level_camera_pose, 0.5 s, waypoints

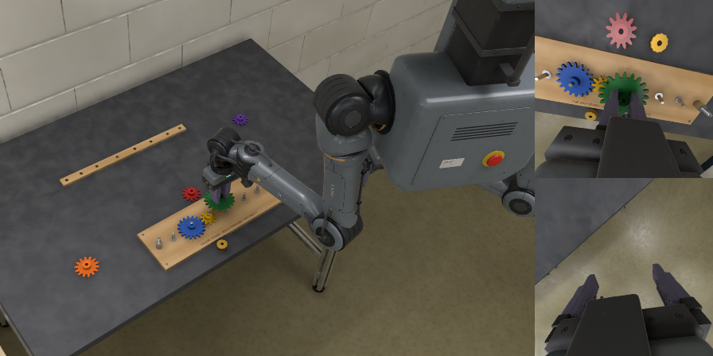R 481 1403 1232, 0 100 0, 97 0 23, 94. L 23 1425 1147, 0 100 0, 75 1 66, 21. Base. Camera 2342, 8 76 65, 99 -11 0
R620851558500600500597500523094 L506856537500600500575501566021 B500500500

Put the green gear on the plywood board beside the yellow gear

L510859537500600500576500565000
